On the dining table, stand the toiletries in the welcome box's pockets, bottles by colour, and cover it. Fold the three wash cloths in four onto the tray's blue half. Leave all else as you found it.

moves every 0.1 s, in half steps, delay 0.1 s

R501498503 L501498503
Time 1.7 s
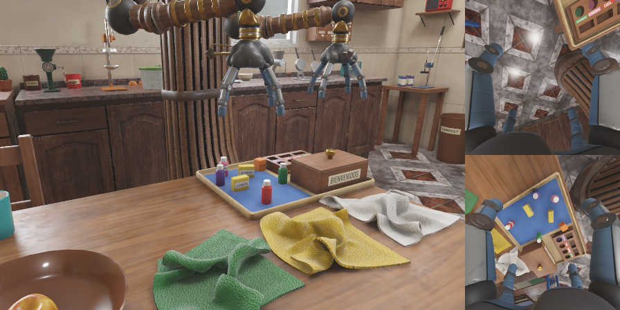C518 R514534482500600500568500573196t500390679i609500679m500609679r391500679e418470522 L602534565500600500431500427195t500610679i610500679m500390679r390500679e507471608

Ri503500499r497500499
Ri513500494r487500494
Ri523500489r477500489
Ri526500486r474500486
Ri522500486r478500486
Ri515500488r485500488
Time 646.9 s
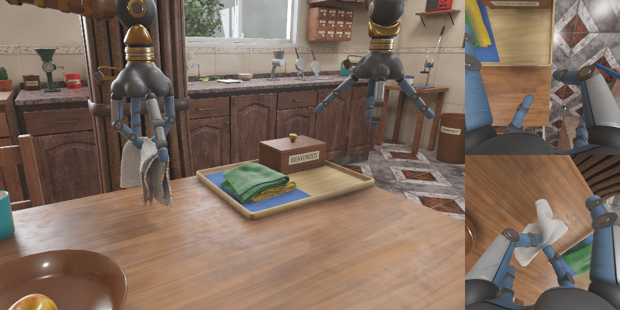C518 R453547432500600501587500549011t500483675i615500677m500513674r385500677e353451407 L600542474500600499527501596065t500543679i646500657m500458679r356500659e595419566

R542482530
R542482530
R542482530
R544482530499500498500
R538484529
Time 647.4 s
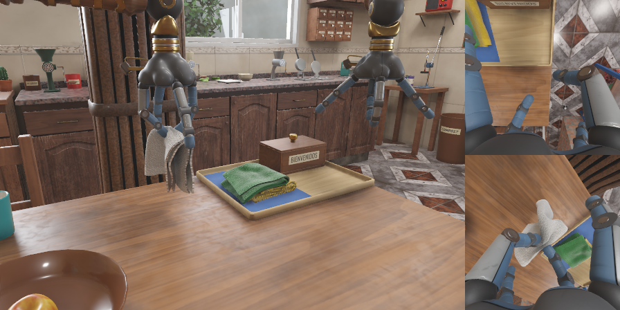C518 R466542440500600501587500549011t500483675i615500677m500513674r385500677e367455406 L600542474500600499527501596065t500543679i646500657m500458679r356500659e595419566

R531486523
R523490516
R513494512
R504496507
hold
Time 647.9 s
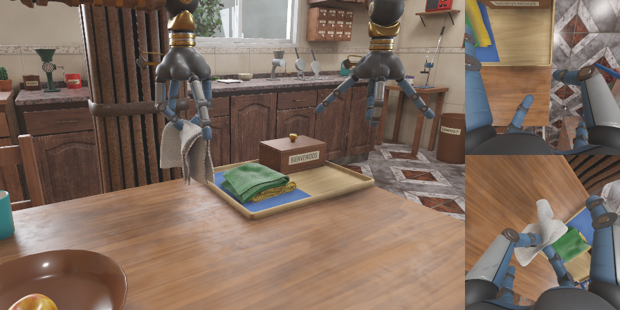C518 R474539444501600500587499549011t500483675i615500677m500513674r385500677e376458407 L600542474500600499527501596065t500543679i646500657m500458679r356500659e595419566

hold
hold
hold
hold
hold
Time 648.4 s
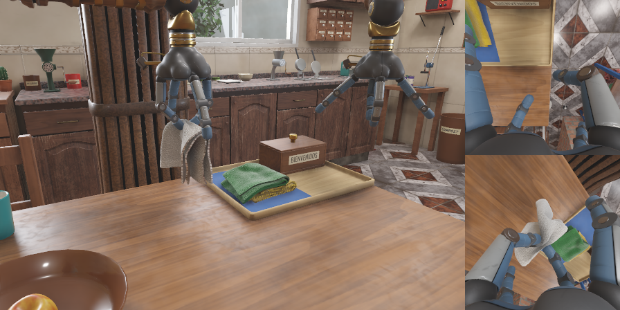C518 R474539444501600500587499549011t500483675i615500677m500513674r385500677e376458407 L600542474500600499527501596065t500543679i646500657m500458679r356500659e595419566

hold
hold
hold
hold
hold
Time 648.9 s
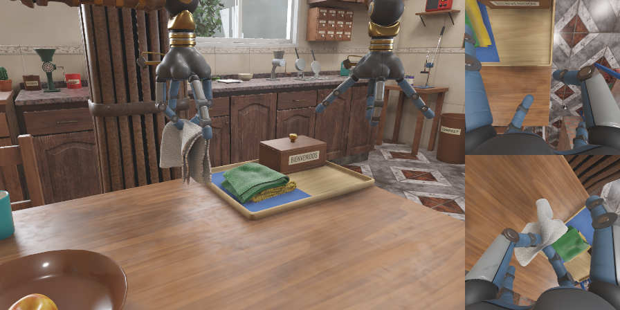C518 R474539444501600500587499549011t500483675i615500677m500513674r385500677e376458407 L600542474500600499527501596065t500543679i646500657m500458679r356500659e595419566

hold
hold
hold
hold
hold
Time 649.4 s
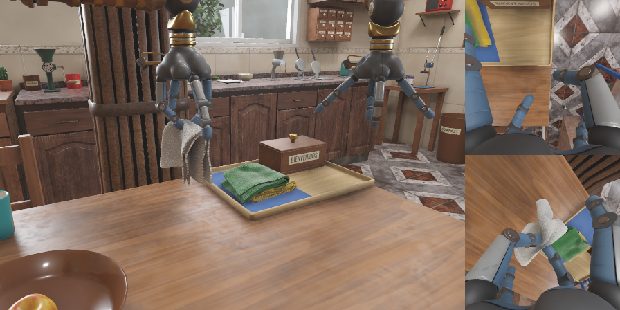C518 R474539444501600500587499549011t500483675i615500677m500513674r385500677e376458407 L600542474500600499527501596065t500543679i646500657m500458679r356500659e595419566

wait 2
R501500502
R509504506
R515506512
R519508515
R524512519
R530514520500500500500
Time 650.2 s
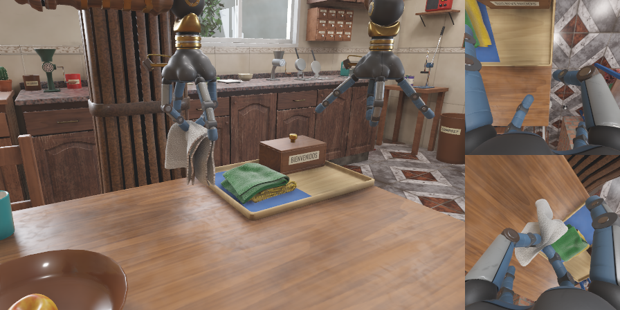C518 R477541447501600500587499549011t500483675i615500677m500513674r385500677e380460408 L600542474500600499527501596065t500543679i646500657m500458679r356500659e595419566

R532514521
R532514521
R528516520
R524516519e535506509
R517514515
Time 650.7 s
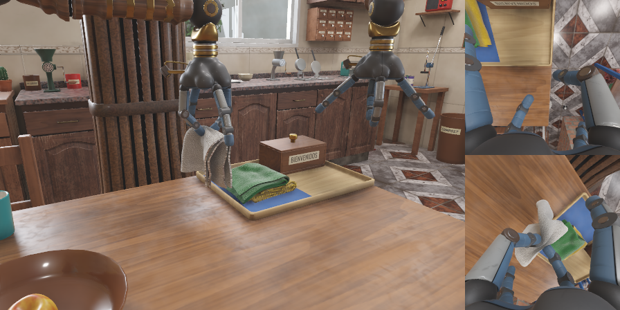C518 R486545452500600500587500549011t500483675i615500677m500513674r385500677e390464412 L600542474500600499527501596065t500543679i646500657m500458679r356500659e595419566

R512516509
R510516509
R512514509
R512514511
R513512512
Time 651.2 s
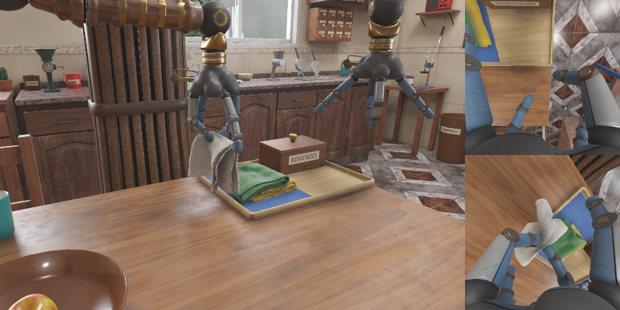C518 R491550455500600500587500549011t500483675i615500677m500513674r385500677e396465414 L600541474500600499527501596065t500543679i646500657m500458679r356500659e595419566

R515508512
R517504513
R518500511
R517498513
R517498513
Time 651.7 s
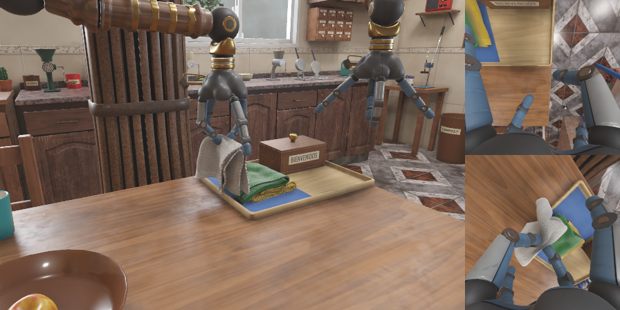C518 R497552458500600500587500549011t500483675i615500677m500513674r385500677e402467417 L600542474500600499527501596065t500543679i646500657m500458679r356500659e595419566

R517500513
R518500511
R517500513
R517502513
R517504513
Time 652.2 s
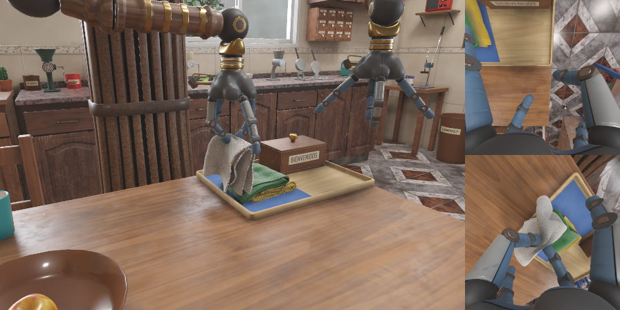C518 R503553462500600500587500549011t500483675i615500677m500513674r385500677e408468420 L600542474500600499527501596065t500543679i646500657m500458679r356500659e595419566

R517504513
R518502511
R516502510
R512502509
R507502506
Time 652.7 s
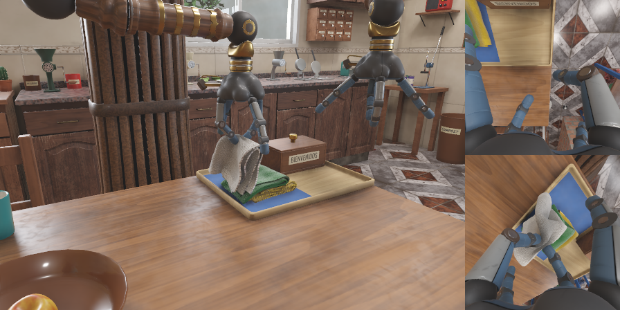C518 R508554464500600500587500549011t500483675i615500677m500513674r385500677e413468422 L600542474500600499527501596065t500543679i646500657m500458679r356500659e595419566

R505500505e515494500
hold
hold
hold
hold
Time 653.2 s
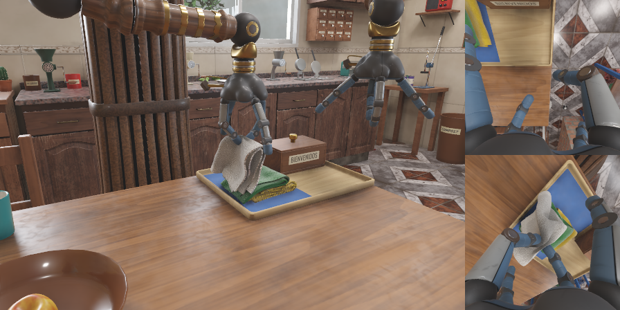C518 R509555465500600500587500549011t500483675i615500677m500513674r385500677e415467422 L600542474500600499527501596065t500543679i646500657m500458679r356500659e595419566

hold
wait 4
R499500502
R501500502
R505502505
R508504508
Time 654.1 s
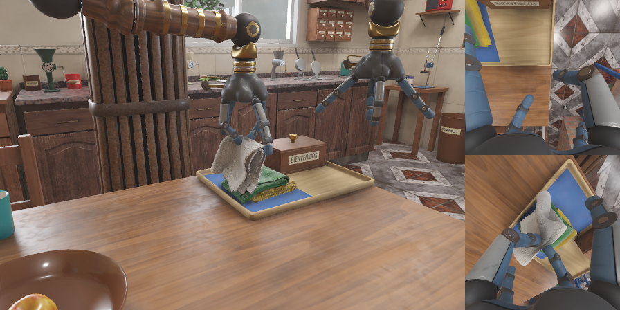C518 R510555466500600500587500549011t500483675i615500677m500513674r385500677e415468423 L600542474500600499527501596065t500543679i646500657m500458679r356500659e595419566

R512508509
R514508510
R514508510
R513508512
R514508510
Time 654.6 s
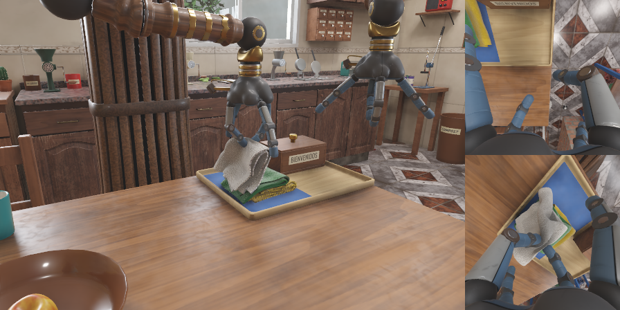C518 R514557468500600500587500549011t500483675i615500677m500513674r385500677e420468425 L600542474500600499527501596065t500543679i646500657m500458679r356500659e595419566

R514510510
R514512510
R512512509
R510512509
R510514509
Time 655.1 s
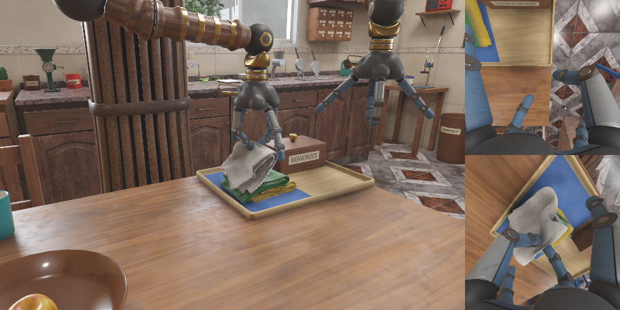C518 R518561470500600500587500549011t500483675i615500677m500513674r385500677e425468429 L600542474500600499527501596065t500543679i646500657m500458679r356500659e595419566

R512514509
R512514509
R510514509
R509514506
R509516506
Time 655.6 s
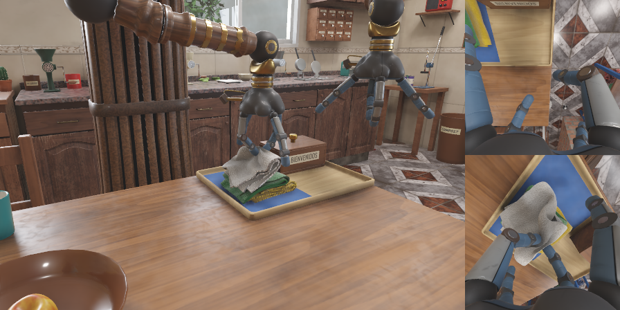C518 R522565473500600500587500549011t500483675i615500677m500513674r385500677e429469432 L600542474500600499527501596065t500543679i646500657m500458679r356500659e595419566

R507516506
R505514505
R505510505
R503508503
R501504502
